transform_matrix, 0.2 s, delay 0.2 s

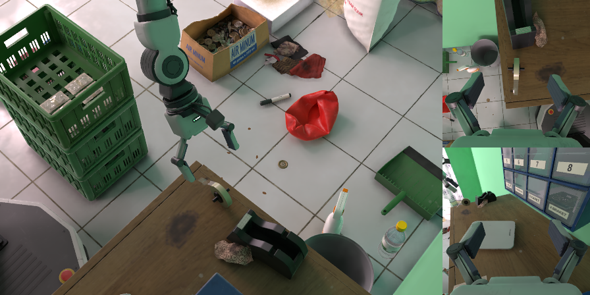R 590 -203 208, 56 83 -7, 83 -56 1, 96. L 547 415 122, 54 -12 -83, -21 -98 0, 96. Camera 907 7 1019, -35 42 -84, 79 61 -2
right matrix: 0.030 0.828 0.560 0.590 0.066 -0.561 0.825 -0.203 0.997 0.012 -0.072 0.208; gripper: 0.096
left matrix: 0.812 -0.210 0.544 0.547 -0.174 -0.978 -0.118 0.415 0.557 0.002 -0.831 0.122; gripper: 0.096

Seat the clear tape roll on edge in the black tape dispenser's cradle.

right matrix: 0.029 0.828 0.561 0.590 0.066 -0.561 0.825 -0.202 0.997 0.013 -0.071 0.208
left matrix: 0.809 -0.207 0.551 0.550 -0.173 -0.978 -0.113 0.414 0.562 -0.004 -0.827 0.111; gripper: 0.076
